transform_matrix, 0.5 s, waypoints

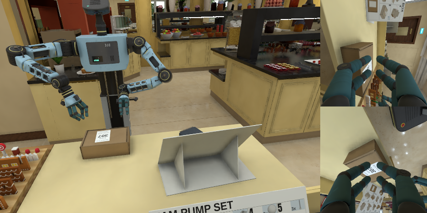R 432 -118 978, 21 39 -90, -89 46 0, 12, tips 19 -14 131, 19 14 131, -19 14 131, -19 -15 131. L 366 110 954, 96 1 -29, 29 0 96, 10, tips 18 13 131, 19 -13 131, -19 -13 131, -19 13 131. Base. Camera 1434 211 1491, -89 10 -44, 13 99 -3
right matrix: -0.415 -0.886 0.209 0.432 -0.795 0.464 0.391 -0.118 -0.443 -0.003 -0.896 0.978; gripper: 0.012; thumb: 0.019 -0.014 0.131; index: 0.019 0.014 0.131; middle: -0.019 0.014 0.131; ring: -0.019 -0.015 0.131
left matrix: -0.011 0.289 0.957 0.366 1.000 -0.003 0.013 0.110 0.007 0.957 -0.289 0.954; gripper: 0.010; thumb: 0.018 0.013 0.131; index: 0.019 -0.013 0.131; middle: -0.019 -0.013 0.131; ring: -0.019 0.013 0.131
base: 0.000 0.000 0.000

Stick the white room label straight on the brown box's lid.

right matrix: -0.416 -0.886 0.202 0.429 -0.797 0.463 0.388 -0.125 -0.437 0.000 -0.899 0.979; gripper: 0.013; index: 0.019 0.015 0.131; middle: -0.019 0.015 0.131; ring: -0.019 -0.014 0.131
left matrix: -0.012 0.291 0.957 0.366 1.000 -0.003 0.013 0.110 0.006 0.957 -0.291 0.953; middle: -0.019 -0.012 0.131
